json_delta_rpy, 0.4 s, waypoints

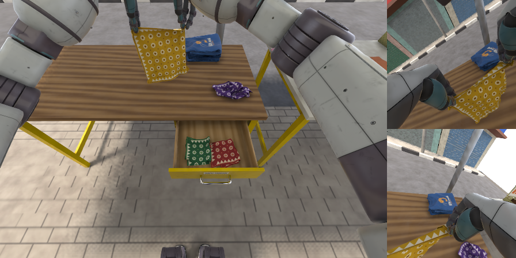R 950 44 1115, 6 11 -99, 84 -54 -1, 0, tips 22 54 151, 31 65 153, 6 66 153. L 915 245 1118, 0 0 -100, -100 -9 0, 0, tips 20 -51 154, 29 -64 155, 6 -60 154. Base. Head 0 56. Camera 197 0 1406, 56 0 -83, 0 -100 0

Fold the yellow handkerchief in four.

{"right": {"position": {"x": 45.2, "y": -1.3, "z": -9.6}, "rotation": {"roll": -0.4, "pitch": -0.5, "yaw": -2.2}, "thumb": {"thumb_x": 2.5, "thumb_y": 18.9, "thumb_z": -8.5}, "index": {"index_x": -2.1, "index_y": -12.7, "index_z": -6.1}, "middle": {"middle_x": 0.4, "middle_y": -5.3, "middle_z": -2.9}}, "left": {"position": {"x": 54.3, "y": 2.9, "z": -6.8}, "rotation": {"roll": 0.5, "pitch": -0.5, "yaw": -1.9}, "thumb": {"thumb_x": 4.6, "thumb_y": -29.7, "thumb_z": -13.0}, "index": {"index_x": -0.3, "index_y": 22.2, "index_z": -9.7}, "middle": {"middle_x": 0.9, "middle_y": 7.7, "middle_z": -3.9}}}
